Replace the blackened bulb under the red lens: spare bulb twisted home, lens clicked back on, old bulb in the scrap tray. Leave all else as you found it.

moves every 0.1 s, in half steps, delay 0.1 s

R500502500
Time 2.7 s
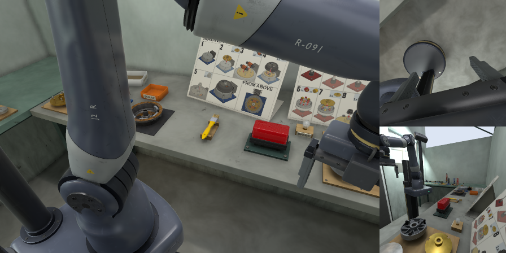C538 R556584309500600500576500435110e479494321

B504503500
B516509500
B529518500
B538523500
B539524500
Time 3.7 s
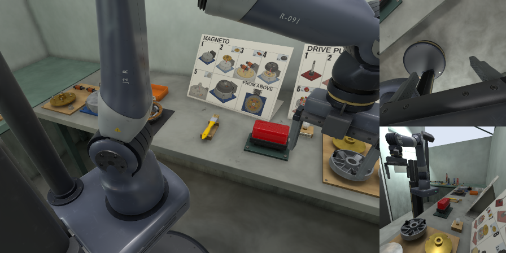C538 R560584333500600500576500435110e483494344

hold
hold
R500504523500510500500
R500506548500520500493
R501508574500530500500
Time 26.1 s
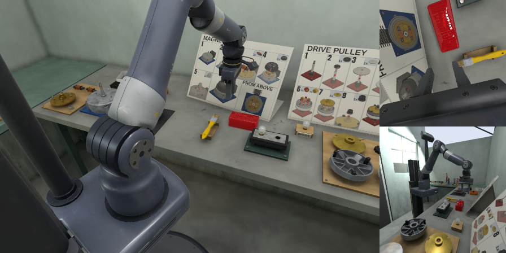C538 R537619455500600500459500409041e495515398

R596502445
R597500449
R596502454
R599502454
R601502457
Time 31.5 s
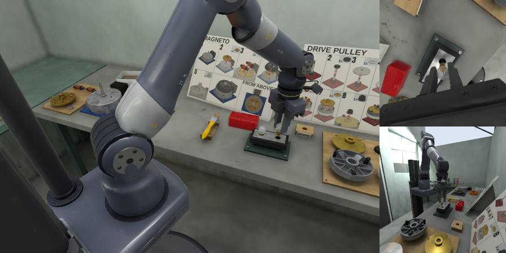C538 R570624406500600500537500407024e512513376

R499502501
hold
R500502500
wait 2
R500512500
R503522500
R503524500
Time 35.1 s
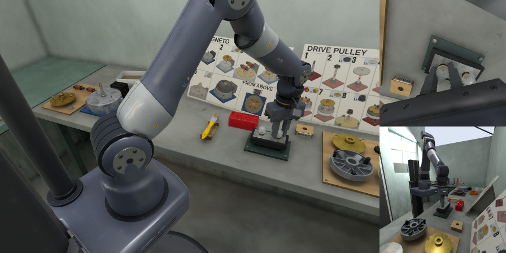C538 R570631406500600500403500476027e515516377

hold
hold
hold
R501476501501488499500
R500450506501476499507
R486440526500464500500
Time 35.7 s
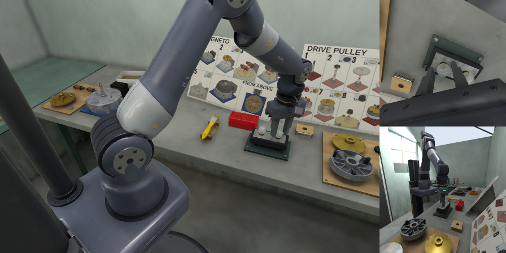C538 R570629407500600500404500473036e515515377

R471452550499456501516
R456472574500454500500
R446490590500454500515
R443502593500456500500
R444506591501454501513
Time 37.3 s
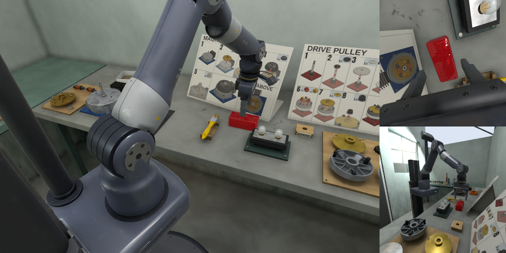C538 R549627444500600500459500409076e504518396

R499558499
R499556499
R499544499
R499526499
R500510500
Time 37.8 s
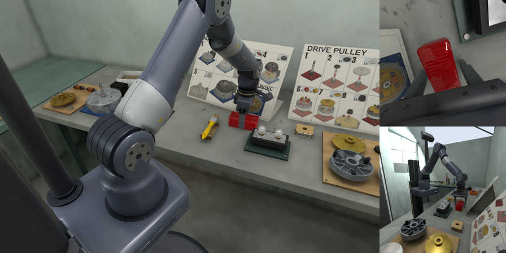C538 R548643443500600500459500409068e508525400

hold
R500502500500500500470
hold
hold
hold
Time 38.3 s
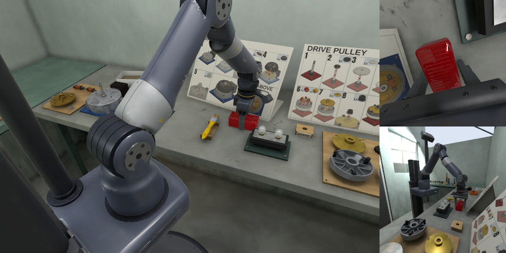C538 R548644443500600500459500409058e508526401

hold
hold
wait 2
R499478499
R500450500
R500422500
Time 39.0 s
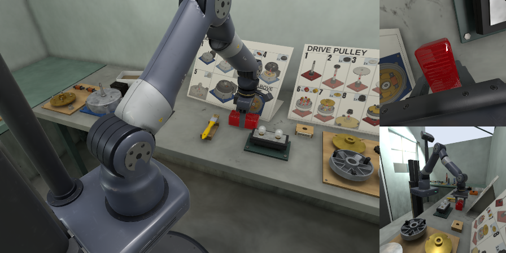C538 R548641443500600500459500409051e508525400

R503408497
R507402487
R512412473500500500500
R525440446
R536468420
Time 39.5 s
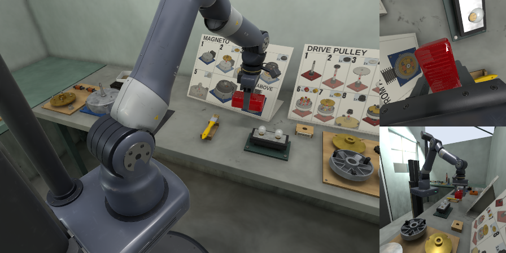C538 R550617439500600500459500409051e501513391

R541488406
R543498405
R541508409
R539518418
R525540443
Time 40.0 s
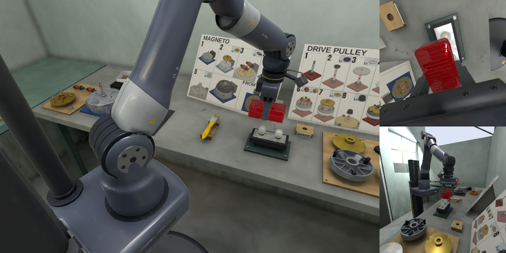C538 R561616415500600500459500409051e504508378

R511560472
R503562491
R499550499
R500530500
hold
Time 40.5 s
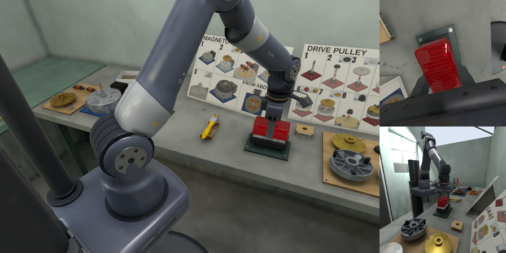C538 R564629409500600500459500409051e511513378

hold
hold
R499508499
R497516500500502500500
R497518500
R500516500
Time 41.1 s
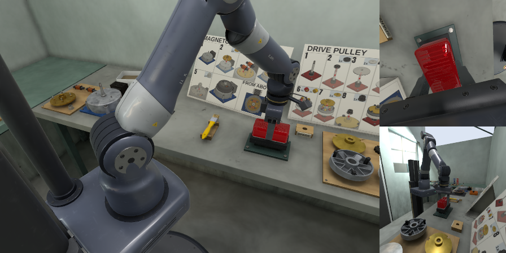C538 R564631409500600500459500409051e512514379

R500518500
R499522499
R499522499500500500500
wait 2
R499510499
R499500499
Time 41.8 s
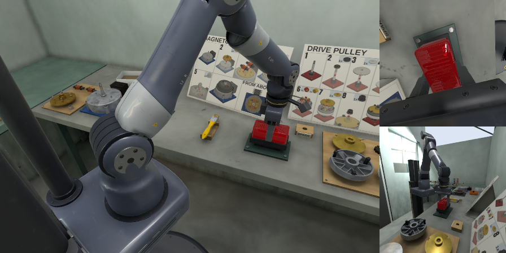C538 R564632410500600500458500409051e513515379

R499498499
hold
hold
R499502499
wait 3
R499502499500500500517
hold
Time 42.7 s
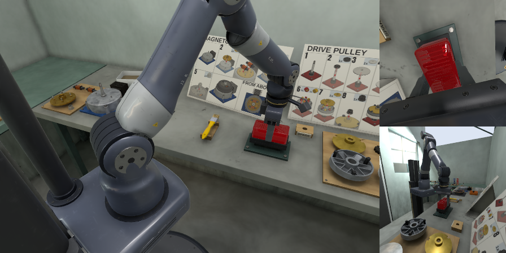C538 R564632410500600500458500409051e512515379

hold
hold
hold
hold
R500474500500500500503
R501444501500500500509
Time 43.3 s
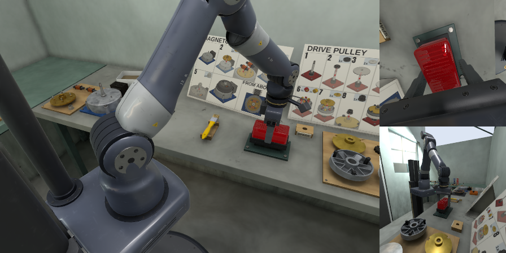C538 R564632409500600500458500409068e512515379

R501420501
R500408500500500500503
R500420500
R500442500
R500472500
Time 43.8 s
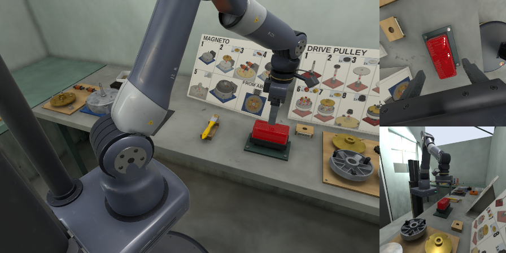C538 R564612409500600500458500409080e504507374

hold
hold
hold
hold
hold
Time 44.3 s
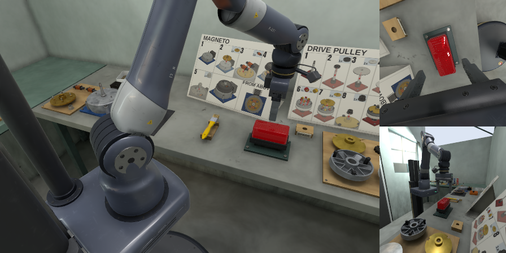C538 R564608410500600500458500409080e502506373

hold
hold
hold
hold
hold
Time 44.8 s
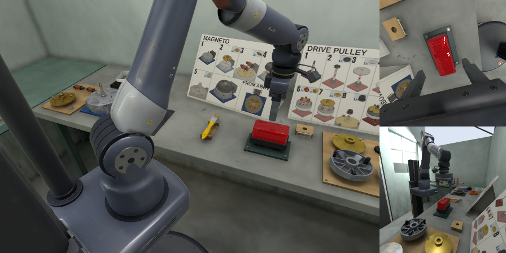C538 R564608410500600500458500409080e502506373

done
